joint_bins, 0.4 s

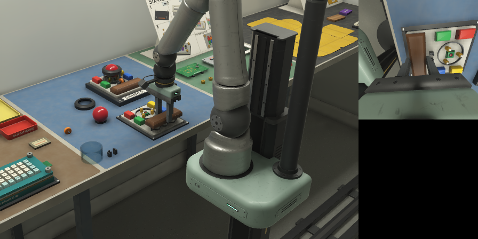R joints 97 5 3 142 0 34 -93, 21 -299 49, 0 1 -100, 0 -100 -1, 41. Torso joints 447. Base. Camera 1028 763 883, -62 -61 -50, -71 70 3

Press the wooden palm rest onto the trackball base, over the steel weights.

128 130 128 129 128 126 129 72 128 128 128 128
